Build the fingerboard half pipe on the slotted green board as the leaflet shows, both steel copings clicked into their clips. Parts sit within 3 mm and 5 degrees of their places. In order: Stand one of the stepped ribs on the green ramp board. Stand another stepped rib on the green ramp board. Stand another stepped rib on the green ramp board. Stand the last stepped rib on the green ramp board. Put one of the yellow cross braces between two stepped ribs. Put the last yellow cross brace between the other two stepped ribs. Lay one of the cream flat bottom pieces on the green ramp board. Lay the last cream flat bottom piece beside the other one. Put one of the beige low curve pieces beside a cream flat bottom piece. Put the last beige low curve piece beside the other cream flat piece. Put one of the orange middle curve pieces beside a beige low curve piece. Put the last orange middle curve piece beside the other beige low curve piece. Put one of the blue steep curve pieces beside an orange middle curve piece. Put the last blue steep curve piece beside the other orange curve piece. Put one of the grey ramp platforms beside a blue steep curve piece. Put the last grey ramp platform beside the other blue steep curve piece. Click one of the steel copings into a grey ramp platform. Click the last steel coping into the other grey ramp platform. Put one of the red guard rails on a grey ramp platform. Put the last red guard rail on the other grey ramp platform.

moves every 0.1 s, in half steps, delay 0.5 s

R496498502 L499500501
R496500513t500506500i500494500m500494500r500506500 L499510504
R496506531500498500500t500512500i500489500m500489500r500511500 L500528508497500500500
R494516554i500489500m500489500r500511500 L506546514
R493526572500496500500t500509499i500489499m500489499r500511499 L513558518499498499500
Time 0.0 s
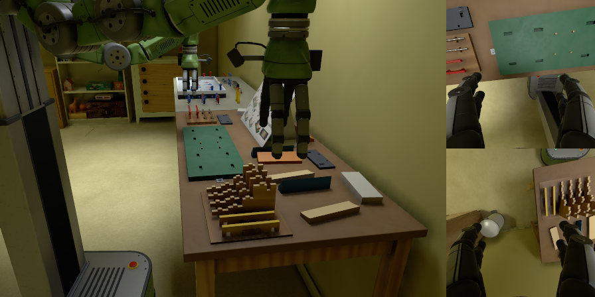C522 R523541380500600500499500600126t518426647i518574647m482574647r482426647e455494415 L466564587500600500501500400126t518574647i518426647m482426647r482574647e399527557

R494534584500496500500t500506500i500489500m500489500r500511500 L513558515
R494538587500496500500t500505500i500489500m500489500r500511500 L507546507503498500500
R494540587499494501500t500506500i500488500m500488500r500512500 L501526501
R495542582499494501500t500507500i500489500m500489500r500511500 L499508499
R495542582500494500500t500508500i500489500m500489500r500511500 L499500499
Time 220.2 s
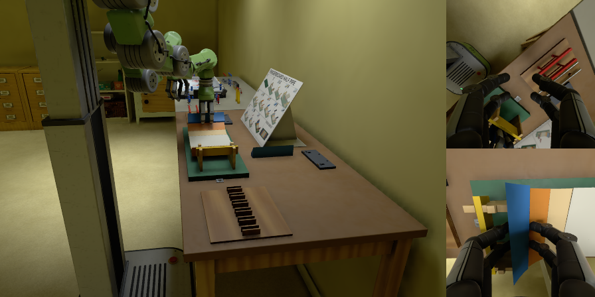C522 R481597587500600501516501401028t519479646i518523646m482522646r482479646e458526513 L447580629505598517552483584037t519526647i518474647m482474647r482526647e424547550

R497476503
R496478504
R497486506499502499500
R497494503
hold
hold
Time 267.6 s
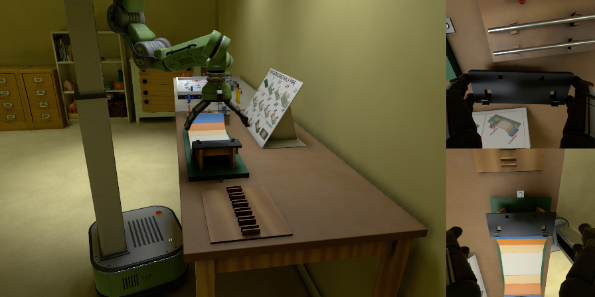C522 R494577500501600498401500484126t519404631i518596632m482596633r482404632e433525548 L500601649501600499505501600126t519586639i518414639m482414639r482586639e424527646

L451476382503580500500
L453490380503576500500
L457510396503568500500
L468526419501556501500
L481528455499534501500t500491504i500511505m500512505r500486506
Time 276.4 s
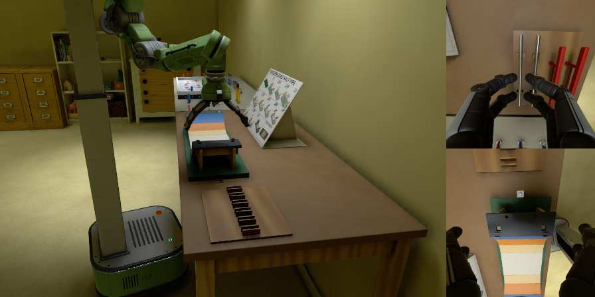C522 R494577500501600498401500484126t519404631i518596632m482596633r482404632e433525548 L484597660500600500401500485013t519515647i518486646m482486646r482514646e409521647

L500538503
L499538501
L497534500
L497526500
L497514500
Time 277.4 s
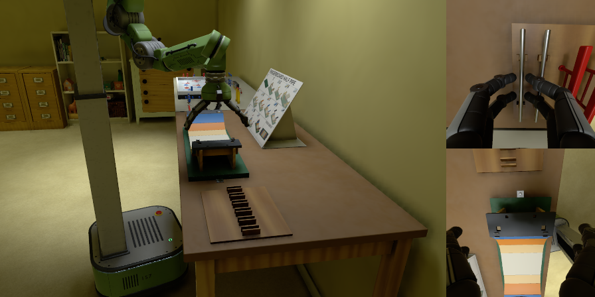C522 R494577500501600498401500484126t519404631i518596632m482596633r482404632e433525548 L484608661499600500401499485014t519515647i518485646m482485646r482515646e411524648

hold
Lt500495500i500505500m500505500r500495500
Lt500495500i500505500m500505500r500495500
Lt500499500i500501500m500502500r500495500
Lt500496498i500505498m500505498r500496498
Lt500492496i500511495m500511495r500490495
Lt500488494i500517492m500517492r500484492
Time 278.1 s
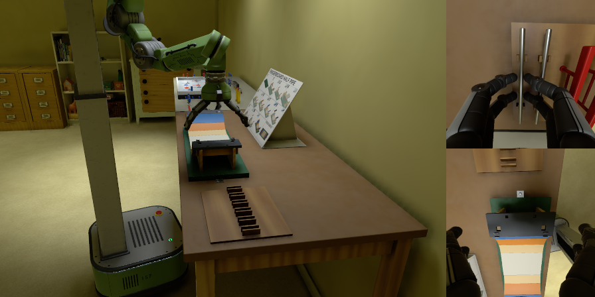C522 R494577500501600498401500484126t519404631i518596632m482596633r482404632e433525548 L484609661500600500401500485008t519511647i518488647m482488646r482512646e411525648

Li500517492
hold
hold
L497488500
L497472497500504500500
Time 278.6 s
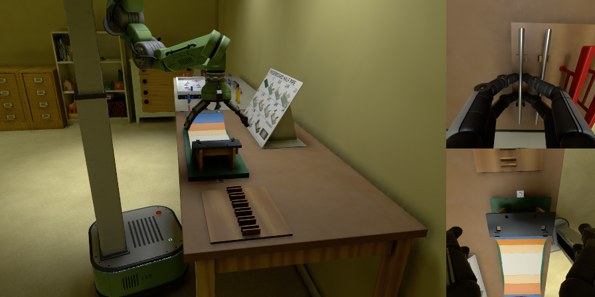C522 R494577500501600498401500484126t519404631i518596632m482596633r482404632e433525548 L484609661500600500401500485004t519509647i518490647m482490647r482510646e411525648

L498442485499520499500
L496418463497538500500
L494410429496558502500
L492414400493572502500
L491422383493580502500
L492432379493582502500
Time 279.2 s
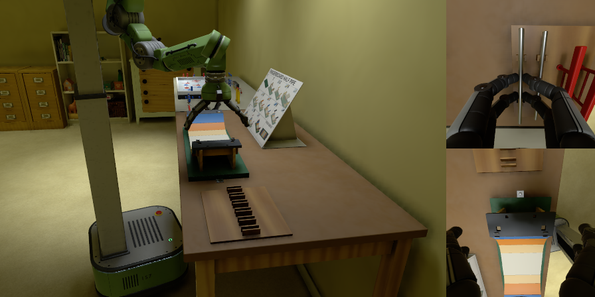C522 R494577500501600498401500484126t519404631i518596632m482596633r482404632e433525548 L484605660500600500401500488003t519509646i518490646m482490646r482509646e410524648

L492444373496582499500
L492458367500582497500
L490478363503578497500
L489496365503574497500
L489522382503568497500
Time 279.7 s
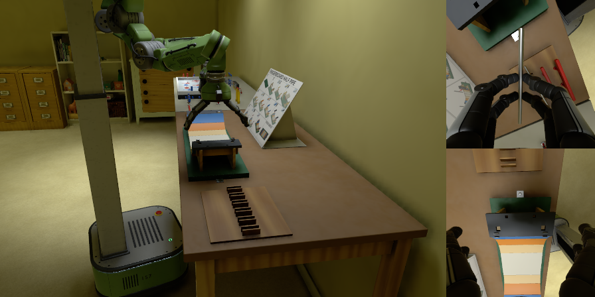C522 R494577500501600498401500484126t519404631i518596632m482596633r482404632e433525548 L483583637499600496412501547003t519509646i518490646m482490646r482509646e406518643

L492542408501558499500
L494540448500534500500
L495528485
L497514500499502499500
hold
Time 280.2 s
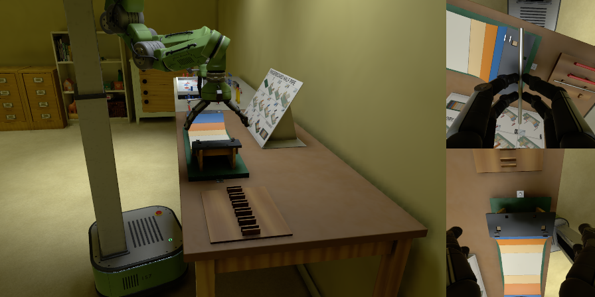C522 R494577500501600498401500484126t519404631i518596632m482596633r482404632e433525548 L481576601500600499464500593003t519509646i518490646m482490646r482509646e410516635

hold
hold
L497500500
hold
hold
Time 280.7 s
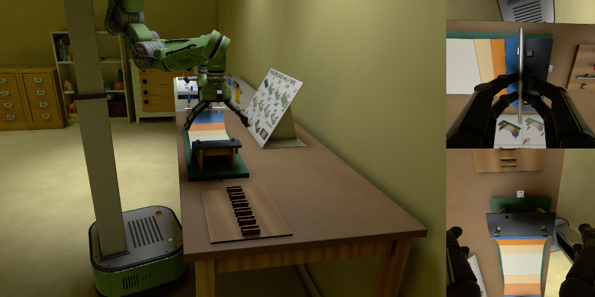C522 R494577500501600498401500484126t519404631i518596632m482596633r482404632e433525548 L480584592500600501485499599003t519509646i518490646m482490646r482509646e413518630

L496498502
hold
hold
hold
L497506500
L496514502500502500500
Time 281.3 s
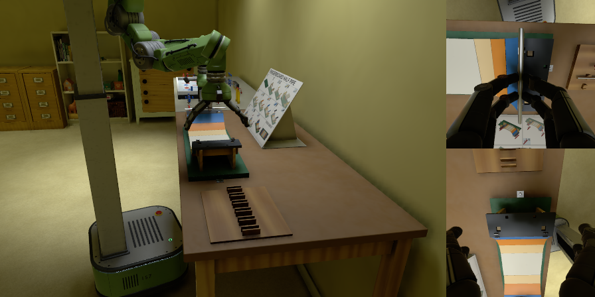C522 R494577500501600498401500484126t519404631i518596632m482596633r482404632e433525548 L480584592500600500485500599003t519509646i518490646m482490646r482509646e413519630

L497514503
L499510501
L497506500
hold
hold
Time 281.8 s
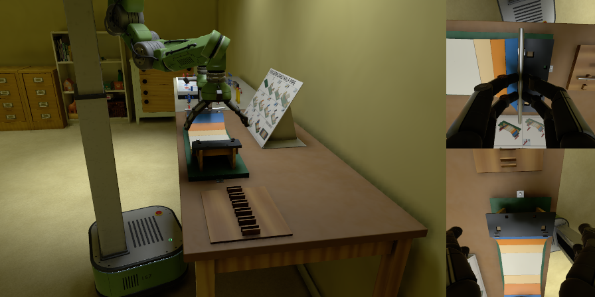C522 R494577500501600498401500484126t519404631i518596632m482596633r482404632e433525548 L480585592500600501485499599003t519509646i518490646m482490646r482509646e412519630

L499502501t500492497i500512495m500512495r500488495
Lt500497499i500504498m500504498r500496498
Lt500501500i500499500m500499500r500501500
Lt500502500i500499500m500499500r500501500
L497500503t500503500i500499500m500499500r500502500
R499498501 L497498503t500503500i500499500m500498500r500503500
L497492500t500507500i500495499m500495499r500506500
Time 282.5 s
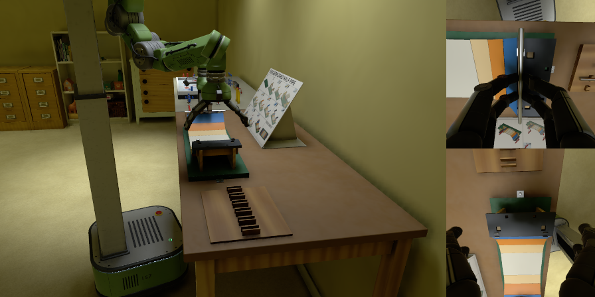C522 R494577500501600498401500484126t519404631i518596632m482596633r482404632e433525548 L480587592500600500486500599003t519509646i518490646m482490646r482509646e413520630

L497488500r500506500
L497490500i500496500m500496500
hold
hold
hold
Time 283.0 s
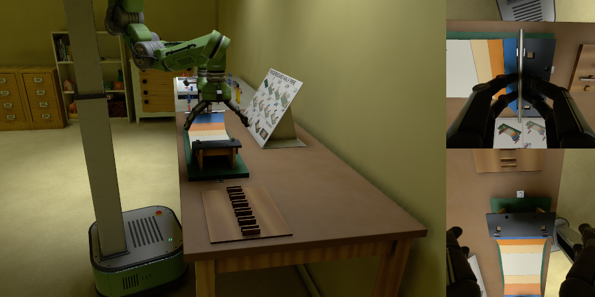C522 R494577500501600498401500484126t519404631i518596632m482596633r482404632e433525548 L480587592500600500486500599009t519512646i518487647m482488647r482512646e412520630

Lt500496500i500505500m500505500r500496500
hold
Lt500496500i500505500r500496500
Lt500496500i500505500m500505500r500496500
L497500500t500496500i500505500m500505500r500496500
L499502501t500496500i500505500m500505500r500496500
L499506501t500496500i500505500m500505500r500495500
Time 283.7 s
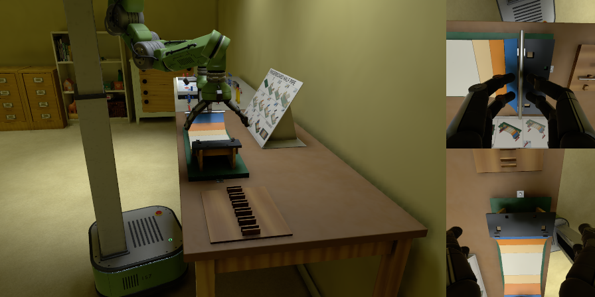C522 R494577500501600498401500484126t519404631i518596632m482596633r482404632e433525548 L480586592500600500486500599018t519517646i518483647m482484647r482517646e412519630

L499510501t500496500i500505500m500505500r500496500
L497512500t500496500i500501500r500495500
L496516502t500495498i500509496m500508496r500492496
hold
L494516503
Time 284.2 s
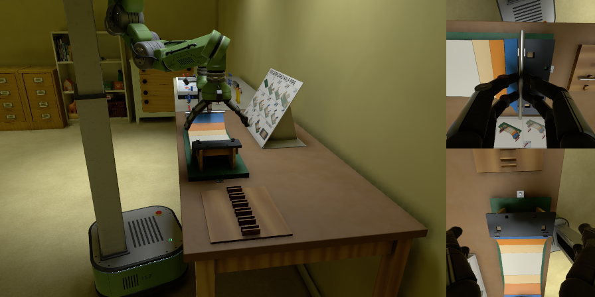C522 R494577500501600498401500484126t519404631i518596632m482596633r482404632e433525548 L480586592500600500486500599003t519510646i518491647m482491647r482511646e412519630

Lr500493497
hold
Lt500496498i500505498m500505498r500495498
L494510503t500499499i500502499m500502499r500498499
L494506503t500501500i500499500m500499500r500501500
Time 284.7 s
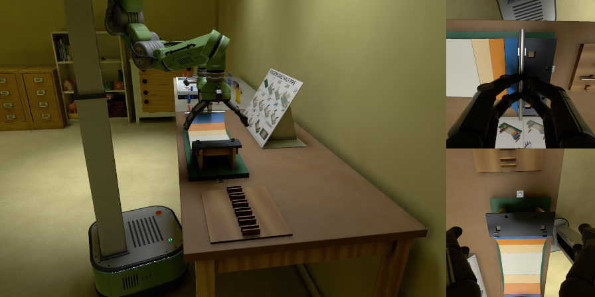C522 R494577500501600498401501484126t519404631i518596632m482596633r482404632e433525548 L480587592501600500486500599000t519508646i518494646m482494646r482508646e413519629

L496504504i500499500m500499500r500501500
L497502503t500502500i500498500m500498500r500502500
L496498502t500503500i500498500m500498500r500503500
L494496503t500506500i500493500m500493500r500506500
L496496502i500493500m500493500
L499490504500496500500t500503501r500503501
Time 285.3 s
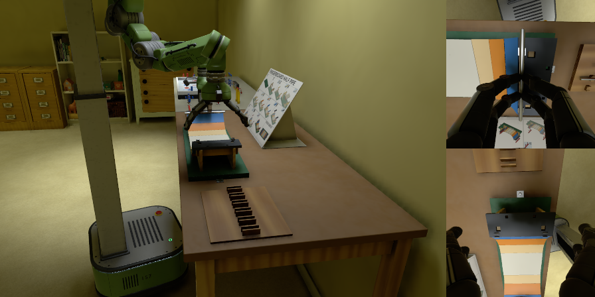C522 R494577500501600498401501484126t519404631i518596632m482596633r482404632e433525548 L480587592500600500486500599000t519509646i518493646m482493646r482509646e413519629

L498464520503482500500m500497501
L496438543506462503500
L493442581504442504500
L495464615504428504500
L496490632505424507500
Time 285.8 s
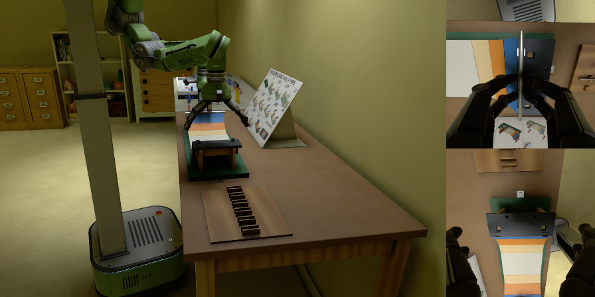C522 R494577500501600498401500484126t519404631i518596632m482596633r482404632e433525548 L480586592500600500485500599012t519514646i518487646m482487646r482515646e412519630

L499508635505424507500
L503524633506422508500
L504536629509424511500
L505548624511424518500
L505558619511424521500
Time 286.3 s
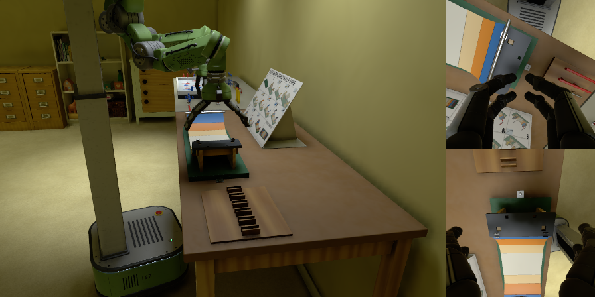C522 R494577500501600498401500484126t519404631i518596632m482596633r482404632e433525548 L479575608497600503448496585014t519515647i518485646m482485647r482515647e409514635

L500566603508428518500
L493570581505436515500
L489554547503460508500
L489532517503486503500
L493514502
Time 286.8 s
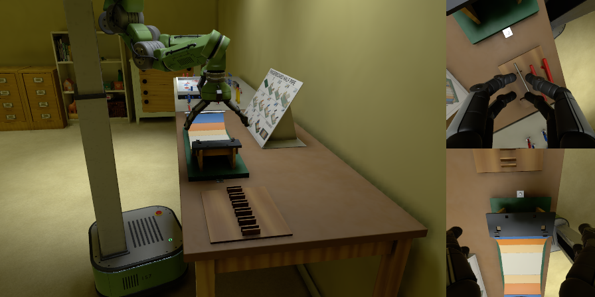C522 R494577500501600498401501484126t519404631i518596632m482596633r482404632e433525548 L480584646482598502404482523014t519515647i518485646m482485647r482515647e413513643

hold
hold
hold
L499500501
hold
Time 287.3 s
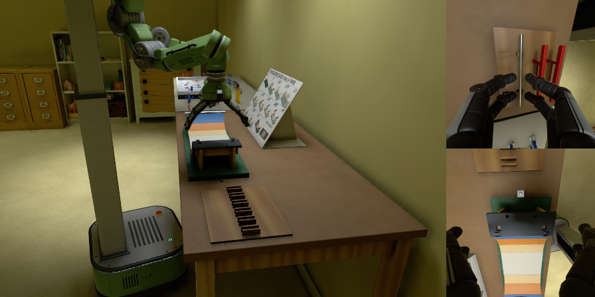C522 R494577500501600498401500484126t519404631i518596632m482596633r482404632e433525548 L479597660472596496405472486014t519515647i518485646m482485647r482515647e423515650

L494506500
L490520499500498500500
L484532499e494520500
L484538499
L487536499
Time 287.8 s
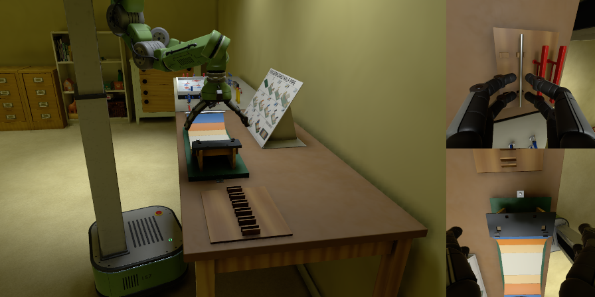C522 R494577500501600498401500484126t519404631i518596632m482596633r482404632e433525548 L479598660473596496405472486014t519515647i518485646m482485647r482515647e423515650

L492528500499500499500
L493520499
L494512500
L496506499
hold
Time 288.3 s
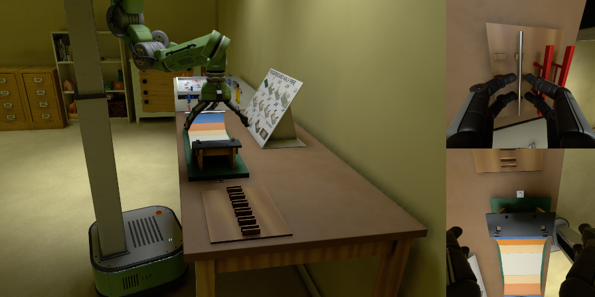C522 R494577500501600498401500484126t519404631i518596632m482596633r482404632e433526548 L476605660472596496405472485014t519515647i518485646m482485647r482515647e422518650

L497500500
Lm500499500
hold
Lt500494500i500504500m500505500r500495500
hold
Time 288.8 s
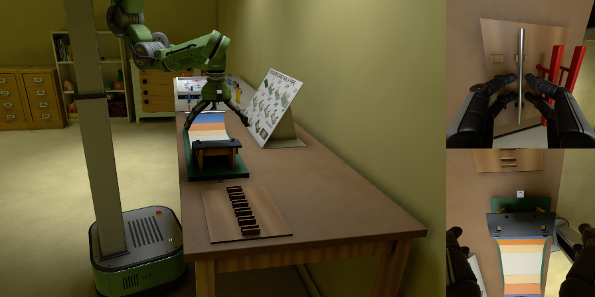C522 R494577500501600498401500484126t519404631i518596632m482596633r482404632e433526548 L475609659473596496405472486014t519515647i518485646m482486647r482515647e422520650

Lt500494500r500495500
Lt500494500i500504501m500505500r500495500
Lt500499500i500504501m500500499r500499500
Lt500496498i500504498m500506498r500495498
Lt500491495i500510494m500512494r500489494
Lt500487494i500516492m500518492r500483492
Lt500488494i500516492
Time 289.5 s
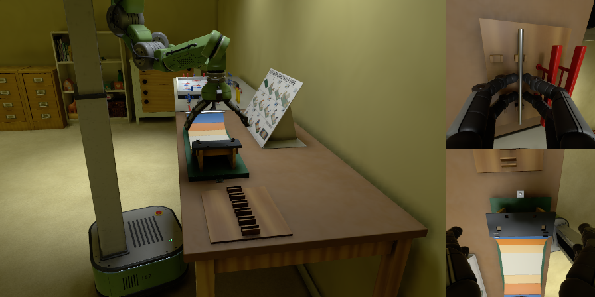C522 R494577500501600498401500484126t519404631i518596632m482596633r482404632e433526548 L475609659473596496405472486007t519510647i518488646m482489647r482511647e422520650

Li500515493
hold
hold
hold
hold
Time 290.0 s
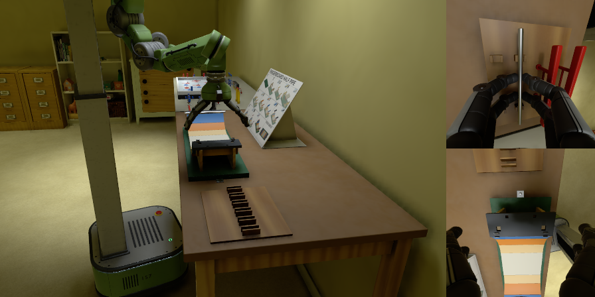C522 R494577500501600498401500484126t519404631i518596632m482596633r482404632e433526548 L475609659473596495405472486004t519509647i518489646m482490646r482509646e422520650

hold
L500498500
hold
L499498501
hold
L497498500
L497490500
L499478499500502500500
L505460491500508497500
L513444480500518492500
L528434458499532483500
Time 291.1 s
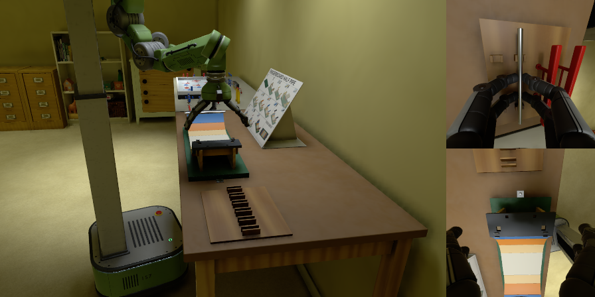C522 R494577500501600498401500484126t519404631i518596632m482596633r482404632e433526548 L476609660473596496405472486003t519508647i518489646m482490646r482509646e422520650

L543430436498546476500
L548436422495556476500
L547442416494560480500
L543444418497558486500
L537446425497550489500
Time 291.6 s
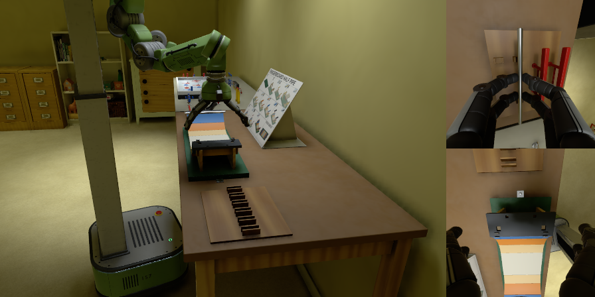C522 R494577500501600498401500484126t519404631i518596632m482596633r482404632e433526548 L477601657476597497403475492003t519508646i518489646m482490646r482509646e419518648

L526458442495538490500
L515470463495526493500
L505484483497514497500
hold
hold
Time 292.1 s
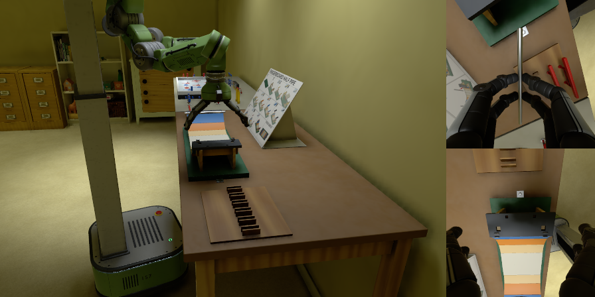C522 R494577500501600498401500484126t519404631i518596632m482596633r482404632e433526548 L490584637494600502409494541003t519508646i518489646m482490646r482509646e417515642

L499500501
hold
B497495500
B492487500
B486477500
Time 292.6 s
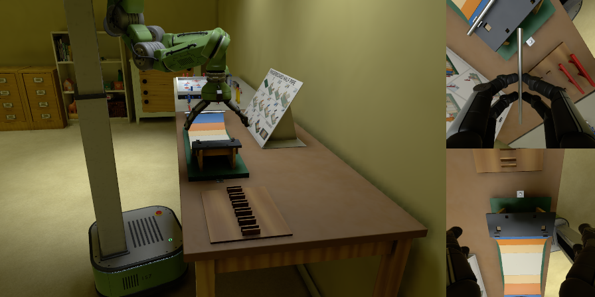C522 R494577500501600498401500484126t519404631i518596632m482596633r482404632e433526548 L495578628500600500420500560003t519508646i518489646m482490646r482509646e419513639

B481467500
B477459500
B473453500
B470448500
B468445500
